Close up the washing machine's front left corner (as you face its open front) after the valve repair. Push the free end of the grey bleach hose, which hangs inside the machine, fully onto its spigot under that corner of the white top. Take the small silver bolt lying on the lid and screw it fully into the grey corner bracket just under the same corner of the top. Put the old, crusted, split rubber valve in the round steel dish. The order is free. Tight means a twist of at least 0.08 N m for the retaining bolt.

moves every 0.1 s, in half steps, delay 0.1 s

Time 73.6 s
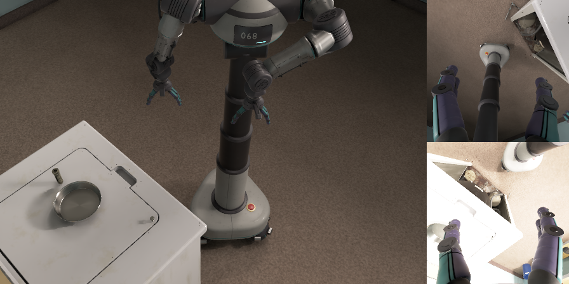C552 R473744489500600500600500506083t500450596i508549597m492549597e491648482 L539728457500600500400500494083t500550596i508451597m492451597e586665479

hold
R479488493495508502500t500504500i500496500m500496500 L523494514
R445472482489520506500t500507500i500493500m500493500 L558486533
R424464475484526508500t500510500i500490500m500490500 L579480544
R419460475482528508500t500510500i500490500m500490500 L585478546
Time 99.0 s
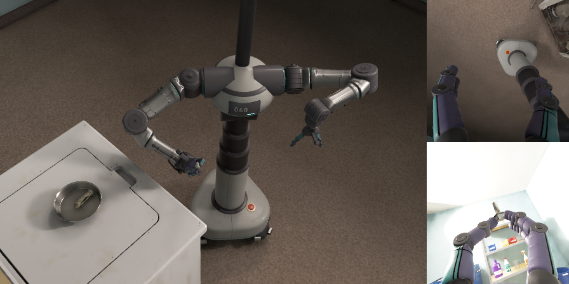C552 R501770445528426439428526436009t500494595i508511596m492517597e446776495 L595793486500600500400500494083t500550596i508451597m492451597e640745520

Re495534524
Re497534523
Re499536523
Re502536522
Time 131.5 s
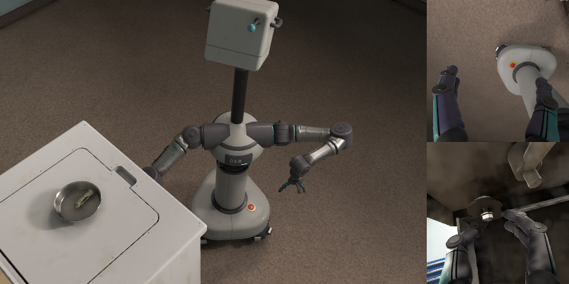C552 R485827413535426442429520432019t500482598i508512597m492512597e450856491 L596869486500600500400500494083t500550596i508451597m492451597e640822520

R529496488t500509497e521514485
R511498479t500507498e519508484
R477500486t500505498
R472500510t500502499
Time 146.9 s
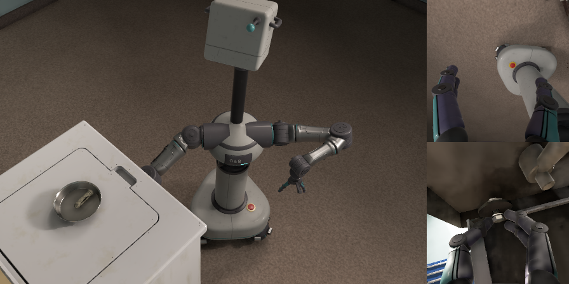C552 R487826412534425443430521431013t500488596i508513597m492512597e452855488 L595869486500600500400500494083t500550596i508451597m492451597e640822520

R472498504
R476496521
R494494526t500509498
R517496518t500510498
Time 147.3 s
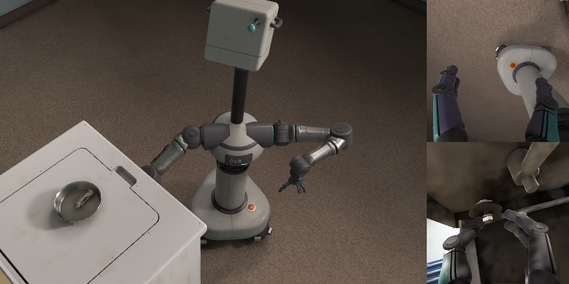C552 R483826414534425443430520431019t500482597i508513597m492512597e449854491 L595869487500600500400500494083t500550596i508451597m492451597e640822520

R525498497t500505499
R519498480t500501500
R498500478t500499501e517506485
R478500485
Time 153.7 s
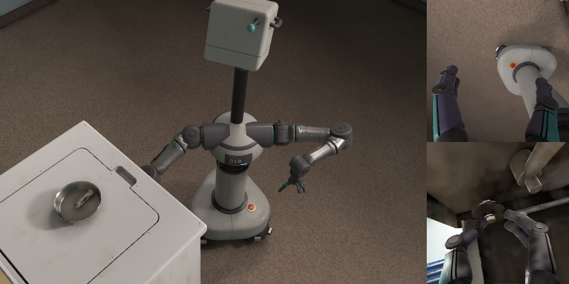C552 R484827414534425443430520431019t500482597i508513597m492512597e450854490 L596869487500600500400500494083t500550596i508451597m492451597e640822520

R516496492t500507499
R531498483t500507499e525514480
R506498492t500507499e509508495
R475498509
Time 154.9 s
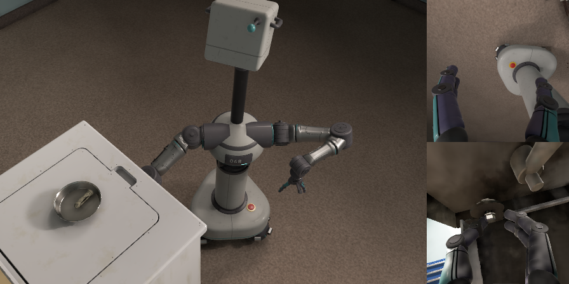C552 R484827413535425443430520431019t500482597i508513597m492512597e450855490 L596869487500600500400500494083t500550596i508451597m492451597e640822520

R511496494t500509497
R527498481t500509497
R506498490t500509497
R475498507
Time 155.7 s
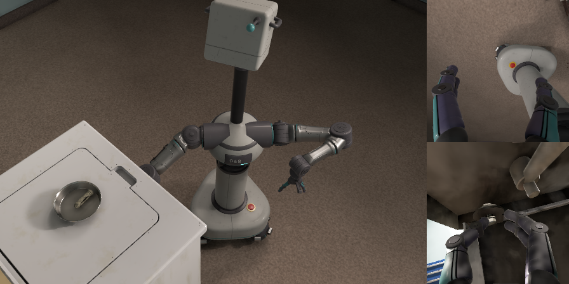C552 R485826414534425443430520431016t500485596i508513597m492512597e451854490 L595869487500600500400500494083t500550596i508451597m492451597e640822520

R506498490e509508493
R474498506
R472496515
R485496511
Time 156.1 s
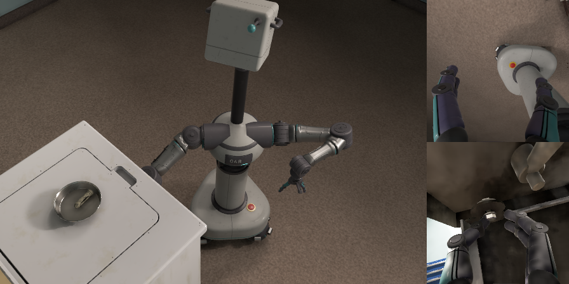C552 R484826414535426443430520431018t500483597i508513597m492512597e450855490 L596869487500600500400500494083t500550596i508451597m492451597e640822520

R509498493
R528498479t500511496
R507498488t500511496
R474498506
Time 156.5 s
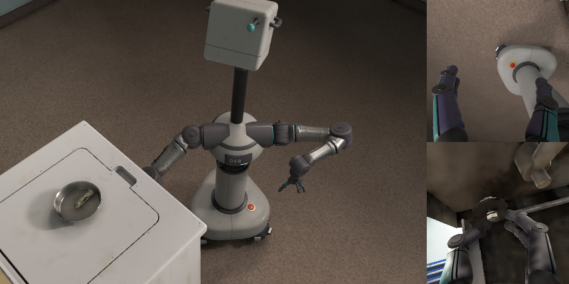C552 R487826412535426443430520431011t500489595i508513597m492512597e452855488 L596869486500600500400500494083t500550596i508451597m492451597e640822520

R470496516t500507497
R483496510
R509498493
R530500480t500512496
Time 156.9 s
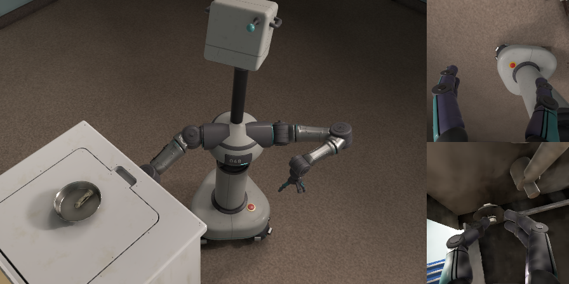C552 R485826414534425443430520431014t500487595i508513597m492512597e450855490 L595869487500600500400500494083t500550596i508451597m492451597e639822520

R507500488
R474498505
R470496516
R484490513t500506498
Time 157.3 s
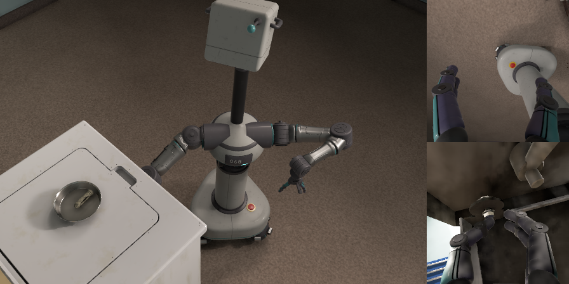C552 R485827412535427442430520431011t500490596i508513597m492512597e451854489 L596869486500600500400500494083t500550596i508451597m492451597e640822520

R501490509t500506497
R516490504t500505497
R514492502t500503498
R509494499t500499500
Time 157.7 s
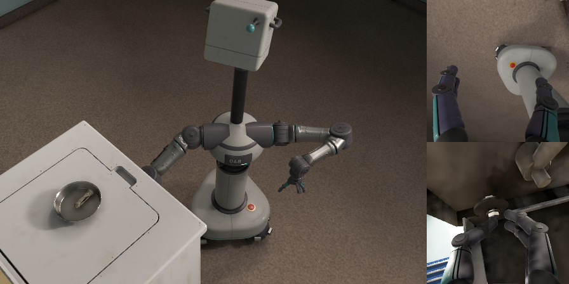C552 R487827413534426443430520432005t500496593i508513597m492512597e451855489 L595869487500600500400500494083t500550596i508451597m492451597e639822520

Rt500496502
Rt500494503
R503498499t500491503i500501500m500501500 L500500500
R501500498t500491503m500502500
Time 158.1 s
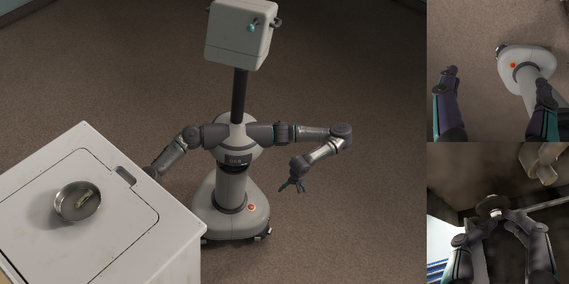C552 R488826413534425443430521431010t500491595i508513597m492512597e452855488 L595869487500600500400500494083t500550596i508451597m492451597e640822520

R497504501
R497502501t500497501
R498498499e501508503
Re502506501
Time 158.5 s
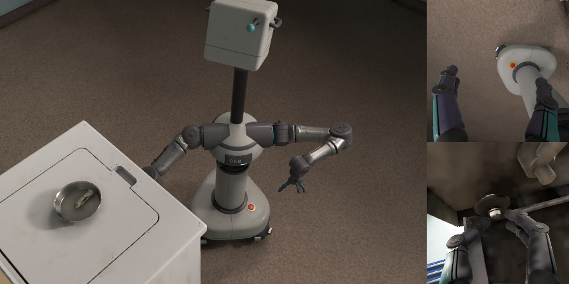C552 R488826412534425443430521431017t500485596i508513597m492514597e452856488 L595869487500600500400500494083t500550596i508451597m492451597e640822520

R500498500
hold
hold
R480500501
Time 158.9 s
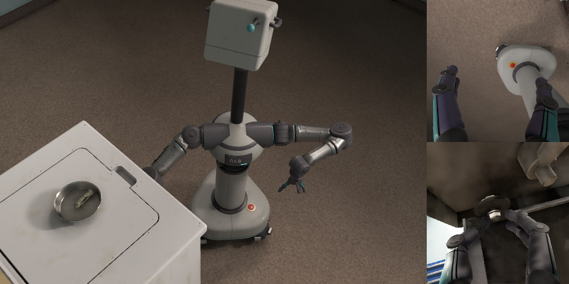C552 R488826412534425443430521431017t500485596i508513597m492514597e452856488 L595869487500600500400500494083t500550596i508451597m492451597e640822520

R462500502
R468498504
R482496508t500507498
R509496510t500510498
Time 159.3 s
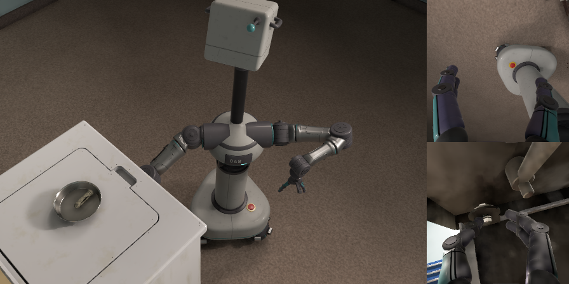C552 R482826414534425443430520431022t500480597i508513597m492514597e450854490 L595869487500600500400500494083t500550596i508451597m492451597e640822520

R530498510t500508498
R530498495t500506499
R516498476t500501500
R489500485t500498500
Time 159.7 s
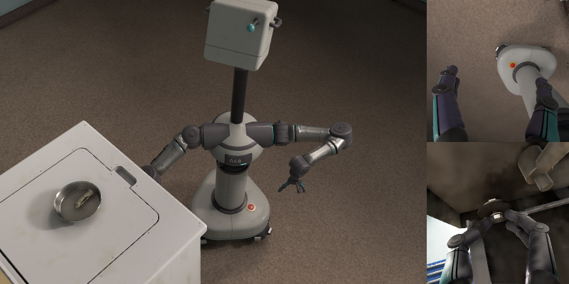C552 R487826412534425443430521431014t500488595i508513597m492514597e452855488 L595869487500600500400500494083t500550596i508451597m492451597e640822520

R466500503t500497501
R466498510
R479496509t500506499
R506496511t500510498e497510507
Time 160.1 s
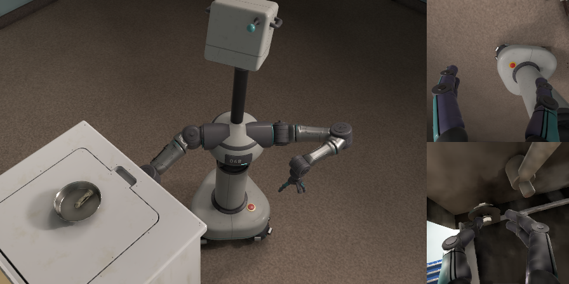C552 R482826413534425443430520431023t500479597i508513597m492514597e450854490 L595869487500600500400500494083t500550596i508451597m492451597e640822520

R530496512t500510498
R530498495
R516500476t500501500
R488500486t500498500
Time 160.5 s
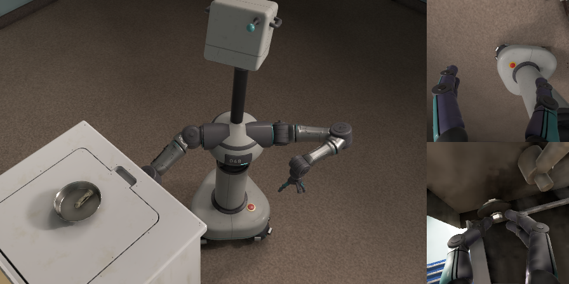C552 R487826412534425443430521431014t500488595i508513597m492514597e452855488 L595869487500600500400500494083t500550596i508451597m492451597e640822520

R466498503
R466498508
R478496511t500506499
R505496513t500510498
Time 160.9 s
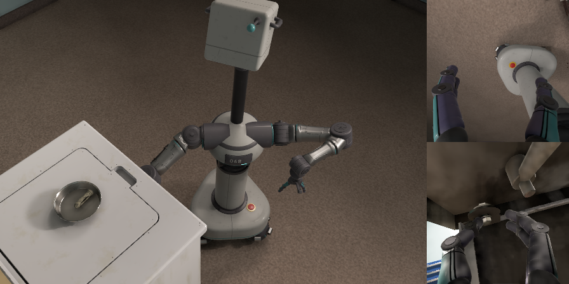C552 R482826414534425443430520431023t500480597i508513597m492514597e450854490 L595869487500600500400500494083t500550596i508451597m492451597e640821520

R530498512t500509498
R530498495t500506499
R516498476t500501500
R487498484t500498501
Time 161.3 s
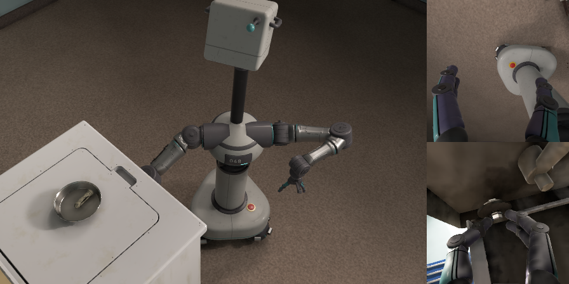C552 R487826412534425443430521431014t500488595i508513597m492514597e452855488 L595869487500600500400500494083t500550596i508451597m492451597e640822520

R464500503
R466498510
R478496511
R505494513t500510498
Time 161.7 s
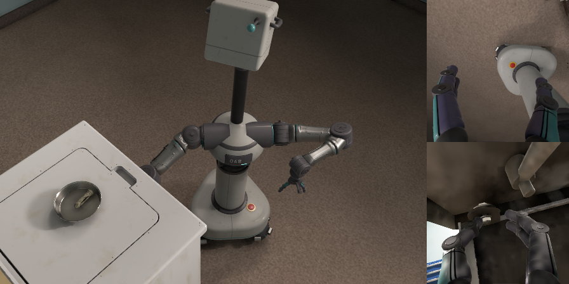C552 R482826413534425443430520431024t500479597i508513597m492514597e450854490 L595869487500600500400500494083t500550596i508451597m492451597e640821520

R530496512t500510498e501510503
R530498495t500507498e515514491
R516500476t500502499
R488500486t500499500
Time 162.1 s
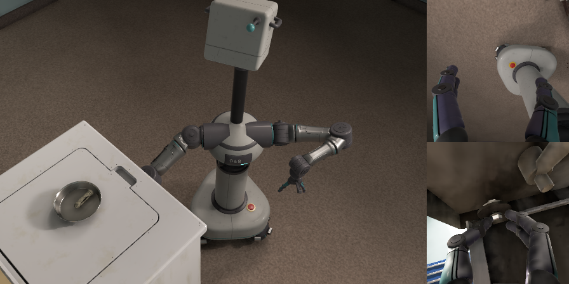C552 R487826412534425443430521431014t500488595i508513597m492514597e452856488 L595869487500600500400500494083t500550596i508451597m492451597e640821520

R466498503t500497501
R466498510
R478496511t500506499
R505496513t500510498
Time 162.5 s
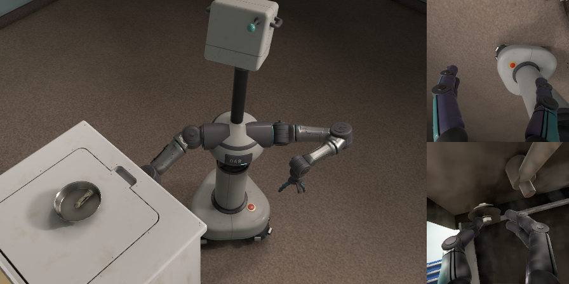C552 R482826413534425443430520431023t500479597i508513597m492514597e450854490 L595869487500600500400500494083t500550596i508451597m492451597e640821520

R528496511t500510498
R528498494
R516500476t500501500
R489500485t500498500
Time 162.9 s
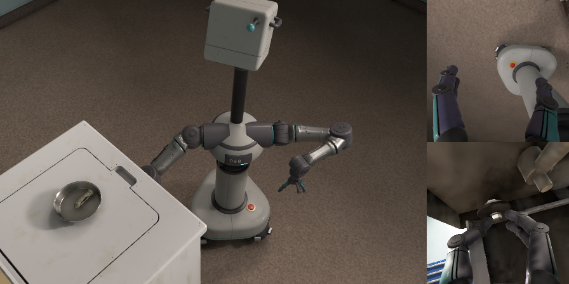C552 R487826412534425443430521431014t500488595i508513597m492514597e452855488 L595869487500600500400500494083t500550596i508451597m492451597e640821520

R466498503t500498501
R468498510
R478496511t500506499
R504494512t500510498
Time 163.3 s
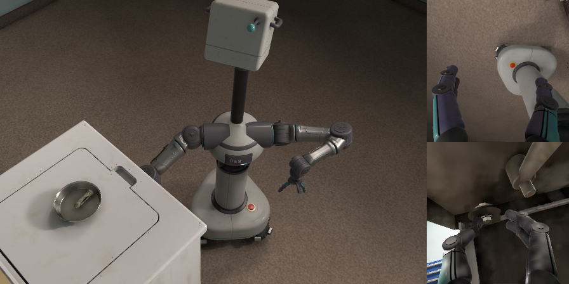C552 R482826413535425443430520431024t500479597i508513597m492514597e450854490 L595869487500600500400500494083t500550596i508451597m492451597e640821520

R527496513t500510498
R530498495t500507498e515514489
R516498476t500502499e524510479
R489500485t500498500
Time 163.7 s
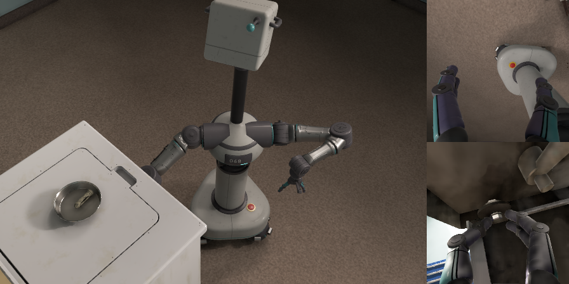C552 R487826412534425443430521431014t500488595i508513597m492514597e452856488 L595869487500600500400500494083t500550596i508451597m492451597e640821520

R466500503
R466498510
R478496511t500506499
R505494513t500510499
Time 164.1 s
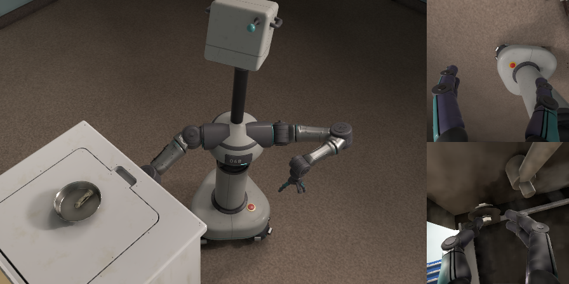C552 R482826413534425443430520431023t500479597i508513597m492514597e450854490 L595869487500600500400500494083t500550596i508451597m492451597e640821520

R529496514t500509499
R529498499t500506499
R518500483t500502500
R508500486t500498500
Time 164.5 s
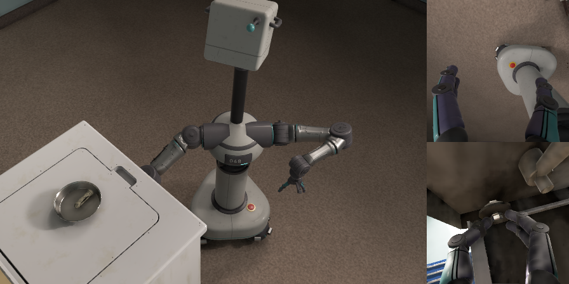C552 R487826413534425443430521431014t500489596i508513597m492514597e451855489 L595869487500600500400500494083t500550596i508451597m492451597e640822520

hold
hold
R500500500
R498500499
R480498501
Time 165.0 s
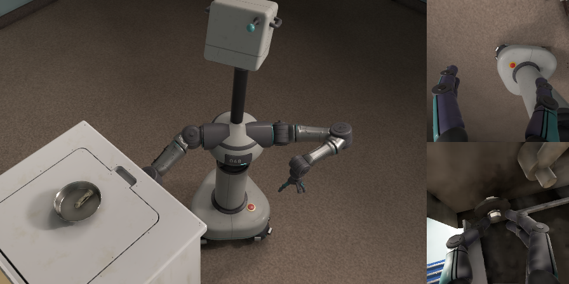C552 R487826412534425443430521431016t500486596i508513597m492514597e452855488 L595869487500600500400500494083t500550596i508451597m492451597e640822520

R464498503
R470498505
R480496507t500506499
R506494511t500509498
